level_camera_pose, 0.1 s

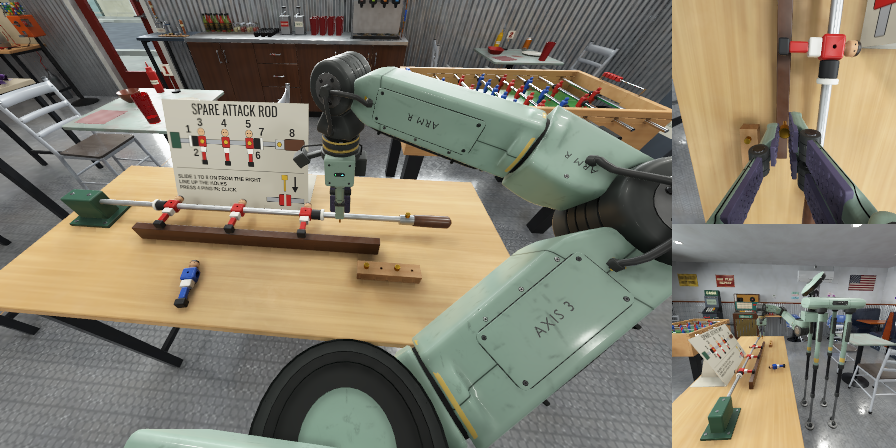R 9 346 363, 0 100 -1, 6 1 100, 10. Base. Camera 493, 0 74 68, 100 0 0
R502587341500600499506501600010 B500500500

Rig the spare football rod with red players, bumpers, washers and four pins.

R491586349499600500484500599000
